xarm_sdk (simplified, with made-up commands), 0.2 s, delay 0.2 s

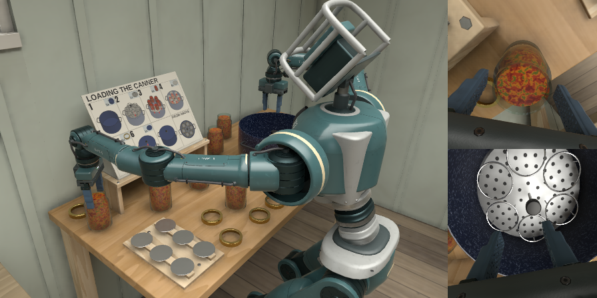R 439 -331 251, -1 0 -100, -99 -11 1, 50. L 616 410 117, 0 -1 -100, -63 78 -1, 84. Base. Camera -295 880 765, 56 -69 -45, -77 -64 1
right.set_servo_cartesian([438.5, -331.0, 250.7, 179.4, 0.1, -83.9])
right.set_gripper_position(386)
left.set_servo_cartesian([615.6, 410.5, 116.5, -179.2, -0.3, -140.8])
left.set_gripper_position(649)
base.move(0.0, 0.0, 0.0)

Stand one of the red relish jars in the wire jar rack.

right.set_servo_cartesian([438.6, -330.9, 250.7, 179.4, 0.1, -83.9])
left.set_servo_cartesian([615.7, 409.9, 116.2, -179.2, -0.3, -140.9])
left.set_gripper_position(433)
base.move(-0.3, 0.0, 0.0)
